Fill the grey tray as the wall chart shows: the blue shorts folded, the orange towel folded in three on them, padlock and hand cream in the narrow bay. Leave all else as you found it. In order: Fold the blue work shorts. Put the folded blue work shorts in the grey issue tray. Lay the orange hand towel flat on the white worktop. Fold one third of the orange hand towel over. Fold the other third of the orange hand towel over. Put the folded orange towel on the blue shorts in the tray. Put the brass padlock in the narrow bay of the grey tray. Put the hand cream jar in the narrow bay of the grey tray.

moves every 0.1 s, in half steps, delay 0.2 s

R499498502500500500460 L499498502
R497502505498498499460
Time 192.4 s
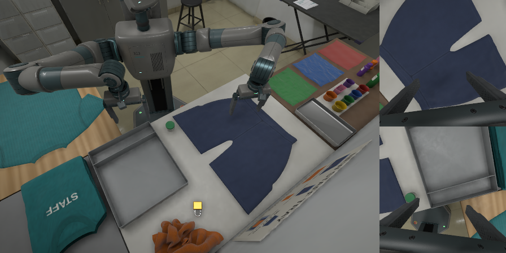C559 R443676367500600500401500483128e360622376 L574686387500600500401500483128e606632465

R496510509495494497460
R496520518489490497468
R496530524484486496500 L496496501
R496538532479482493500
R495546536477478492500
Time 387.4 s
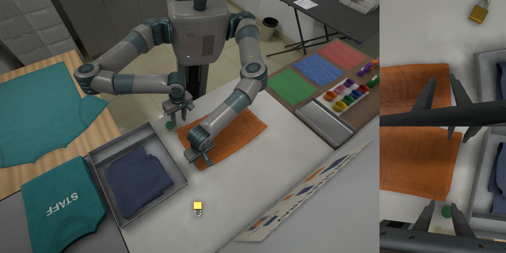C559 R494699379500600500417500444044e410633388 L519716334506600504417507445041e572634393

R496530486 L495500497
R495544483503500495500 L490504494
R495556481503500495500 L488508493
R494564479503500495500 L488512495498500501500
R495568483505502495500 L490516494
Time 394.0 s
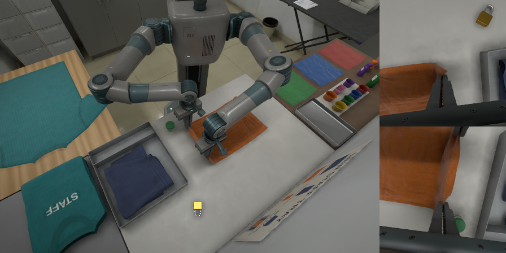C559 R505709380498600498417497445004e422640382 L529709339498600499417497445004e595627395

R555474535494500510500 L560472538494500510500
R556478537494500510500 L562478537494500510500e590484533
R556482537492500510500 L562482537494500510500
R556488537492500510500 L562488539494500510500
R556496537492500510500 L562494539494500510500
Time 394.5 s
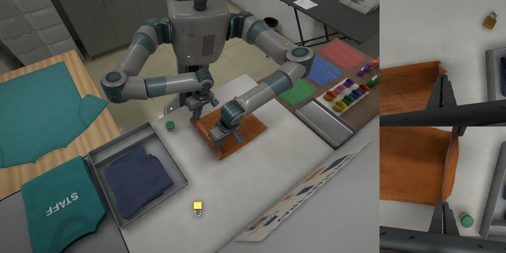C559 R516703387491599495417490445004e439633378 L541703346491599494417489445003e614621401

R555504535494500510500 L562502539492500510500
R555512535494500510500 L560512538492500510500
R553520533494500510500 L558520536492500510500
R551526534492500510500 L556526537494500510500
R548530532492500510500 L555530535494500510500
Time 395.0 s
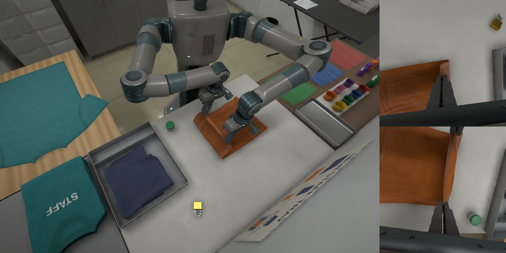C559 R528703393484598490418481446004e458630376 L554702354484598490418481446003e632621410

R548534532492500508500 L553534535494500510500e567528546
R546538531494500508500 L550538532494500508500
R543542530494500508500 L546542531494500508500
R538548527494500508500 L543546528494500508500
R536550525494500508500 L540552526494500508500
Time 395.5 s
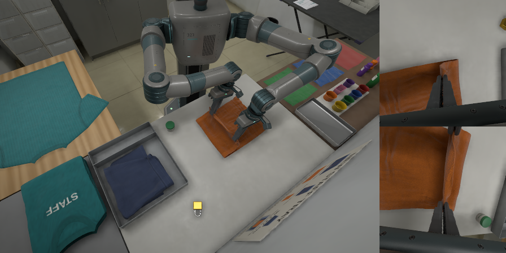C559 R539709400478596485420473447004e477633377 L565709361477596486420473447003e647626420

R533550522 L536552525
R528546519497500505500 L531548521495500505500
R521540515 L523538516
R514530513497500503500 L516528512
R506518509 L508518508
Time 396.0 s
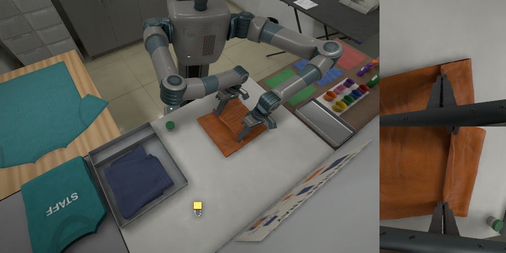C559 R547720405473595482421467448004e490640380 L574720366473595483421468448003e657634428

hold
hold
hold
hold
hold
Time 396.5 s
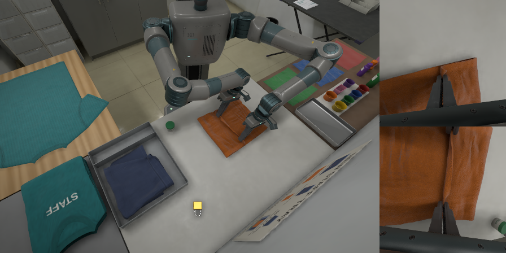C559 R549724406471594481422466448004e494642381 L576724367472594482421466448003e659637430

R499498502500500500500
R496498501
R494498502
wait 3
R499500502500500500522 L501498502500500500523
hold
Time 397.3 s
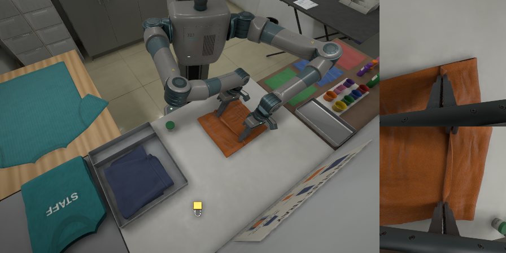C559 R548724406472594481422466448004e494642381 L576724367472594482421467448003e659637430

R501500504 L503498503
R501498504501500498500
L503498503499500498500
R499498502 L501500504501500498500
R499500502
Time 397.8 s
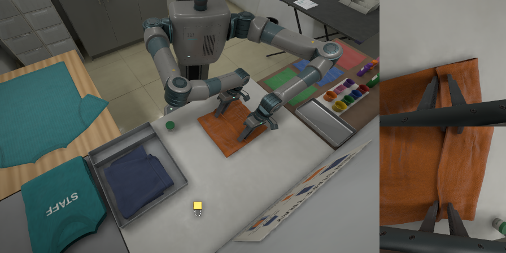C559 R549724406472594482421467448026e494643381 L577724367472594482421466448026e660637430

hold
hold
hold
R501498502503500497500 L501498504501500498500
R503498503504500493500 L504498505504500493500
R508500508507500488500 L509498510507500488500
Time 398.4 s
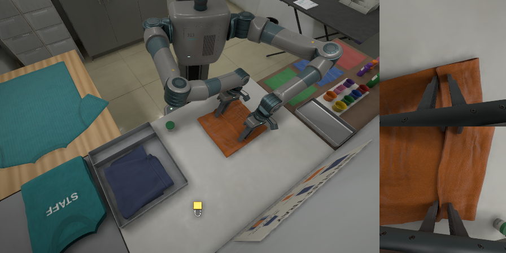C559 R549724406473595482421467448026e493643381 L577724368473595483421468448026e659637430

R514500513510500483500 L514498515510500483500
R527500522513500480500 L525498522513500480500e483476484
R539500529515500477500 L536500527515500477500e486474487
R551500536515500479500 L547498535515500477500e490476492
R557496540513500480500 L554496539513500480500e501482504
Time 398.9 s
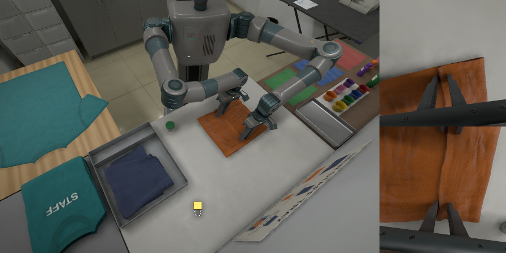C559 R551724408481597487419477446026e489645379 L580724370480597488419477446026e657634428

R556486545510500485500 L553486543510500485500e513484517
R551476548 L551476542e528484534
R549470549503500495500 L547470543503500495500e532484541
R547472549 L548472545
R549476549 L548476545
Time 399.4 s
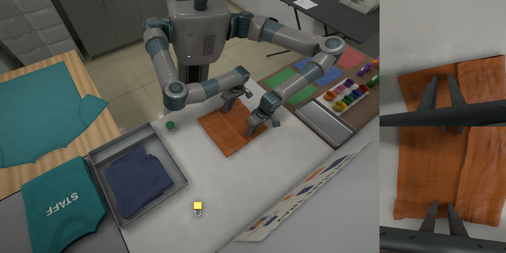C559 R562723416493600496417492445026e492648380 L590723377493600496417492445026e659629430

R549482549 L550482546
R551486550 L551484544
R551488550 L551488544
R548490547 L549490543
R543492542 L546492539
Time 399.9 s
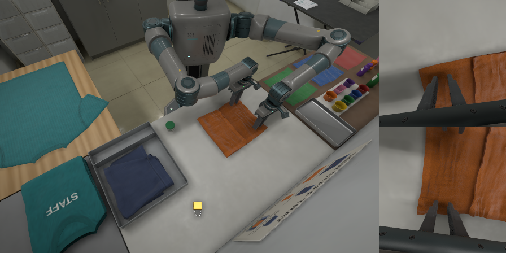C559 R573719426494600496417493445026e505646385 L601718386494600496417492445026e667628442

R534494534 L538494533
R526496526 L528496526e515498531
R515498517 L515498517e509498518
R506498509
hold
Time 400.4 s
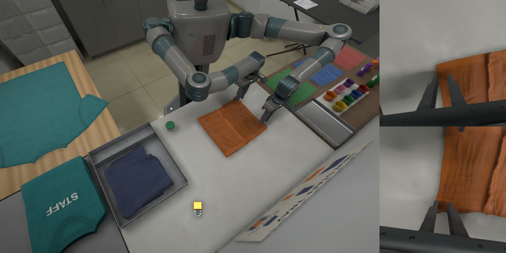C559 R582717434493600496417492445026e515645390 L610717393493600496417492445026e674629453

hold
hold
R503502503499500498526 L503502503500500500526
R508508506 L505506505
R512516507 L510514508
R517524508500500500500 L510522508
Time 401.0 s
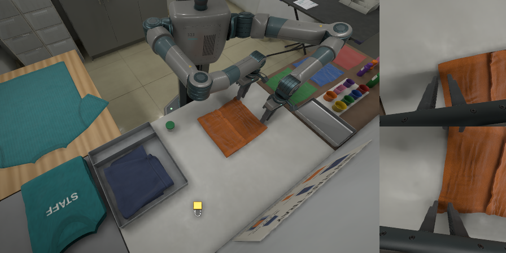C559 R583717435494600496417493445028e516646391 L611717394494600496417493445031e674629454

R514530506 L510530508
R510534508 L506534507
R505530505 L504530505
R501524502 L501524504
hold
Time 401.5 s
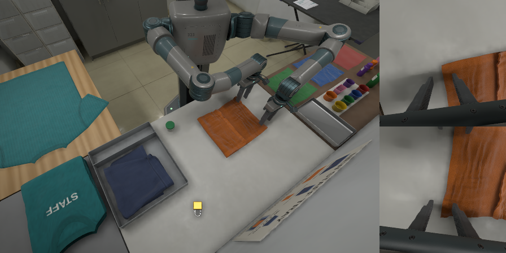C559 R586722436494600496417493445052e519649393 L613722395493600496417492445052e675631455

hold
hold
R499498502
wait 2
R498500501 L497500503
R498502501 L497502503
